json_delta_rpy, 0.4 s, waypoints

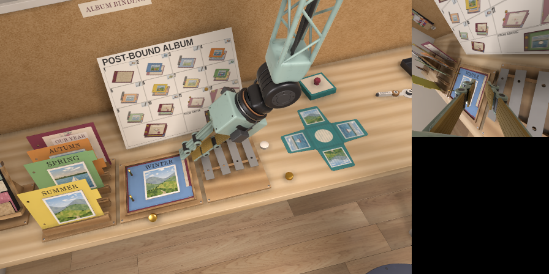R 641 -525 59, 67 -17 -73, -74 -18 -64, 33. Base. Camera 634 46 778, -5 -65 -76, -98 19 -11

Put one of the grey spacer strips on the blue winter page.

{"arm": {"position": {"x": -6.6, "y": -1.1, "z": 5.3}, "rotation": {"roll": -10.6, "pitch": 11.8, "yaw": -3.8}}, "base": {"forward": 0.1, "left": 0.0, "turn_left": 0.0}}
